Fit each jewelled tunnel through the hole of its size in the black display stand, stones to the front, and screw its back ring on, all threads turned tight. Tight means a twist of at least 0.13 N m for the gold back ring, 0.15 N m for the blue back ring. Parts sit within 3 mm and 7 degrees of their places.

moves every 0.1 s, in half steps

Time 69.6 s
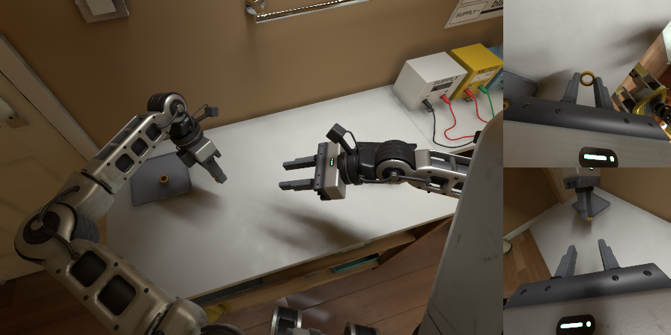C557 R513633329416550521524500597041e625604287 L477651339538590479562458434027e424602286

R490504502 L560486481486452498500
R479512505 L558488480486452498500
R467522507 L551490483488456498500
R456528510500498500500 L543490486488462498500
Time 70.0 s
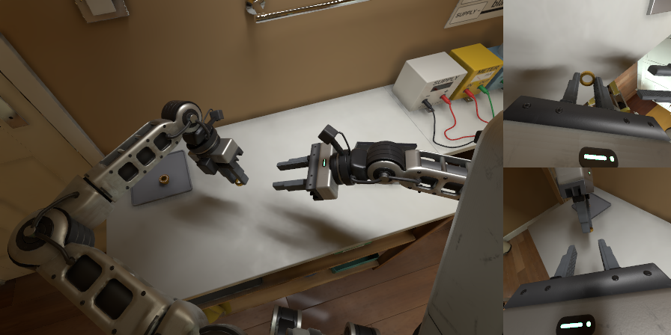C557 R509635330416550520524500597041e620605289 L490648335545588485580452464027e423602284

R460524508 L534494491490470499500
R475516506 L525496494494480499500
R489506504 L513498496498490500500
R496502501
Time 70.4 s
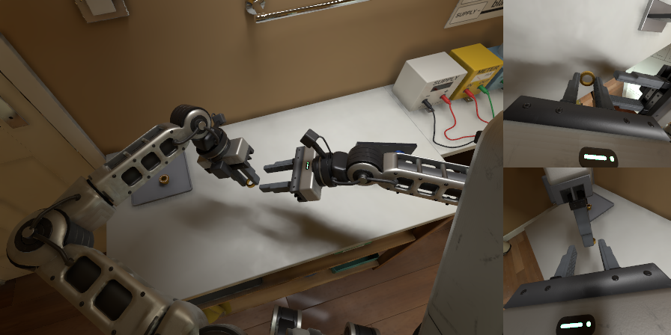C557 R502639331416550520523500597041e614607291 L495647333548587488584451479027e423601284

hold
L500500500
R500500500
R491506505
R478514509
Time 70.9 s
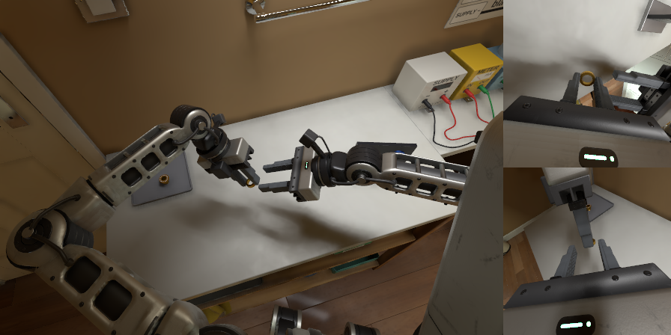C557 R502640332416550520523500597041e613608291 L495647333548587488584450480027e423601284

R464524513
R455528516502502500500
R464522511
R477514507500500500460
